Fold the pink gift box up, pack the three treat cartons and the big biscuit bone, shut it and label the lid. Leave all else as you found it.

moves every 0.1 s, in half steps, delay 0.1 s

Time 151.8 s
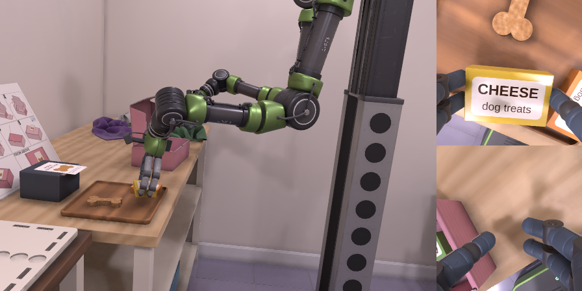C513 R472572671459591498557527578026t500478646i512521647m488521647e580532643 L456586509480598495472499596074t500545645i512454647m488454647e554530525

L506480595499520507500
L507474624499524510500
L508470650501530511500
L507468665499534513500
L509468672501536514500
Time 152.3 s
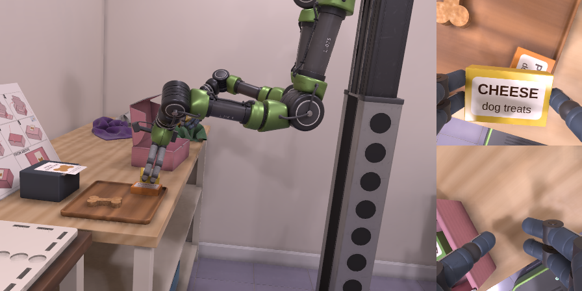C513 R472572671459591498557527578026t500478646i512521647m488521647e580532643 L457582530474596497486499599074t500545645i512454647m488454647e559531529

L509468675501536514500
L509468675501536514500
L509468675502534513500
L511472676501530511500
L512478678500522508500
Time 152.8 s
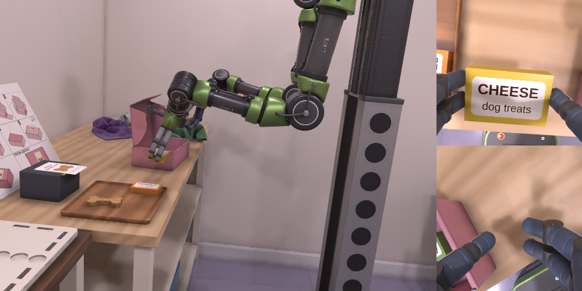C513 R472572671459591498557527578026t500478646i512521647m488521647e580532643 L458576565465594504510500600074t500545645i512454647m488454647e562532534

L514486679502514504500
L514492679
L515494678
L518502672501502499500
L519524649499502489500
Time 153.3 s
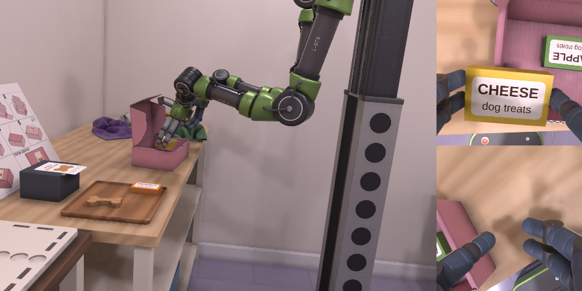C513 R472572671459591498557527578026t500478646i512521647m488521647e580532643 L461574600463593506518500598074t500545645i512454647m488454647e556530540

L519550622497500479500
L509576580497500473500
L497590545497500470500
L491586519497500476500
L493574505499500483500t500489499i500509500m500509500
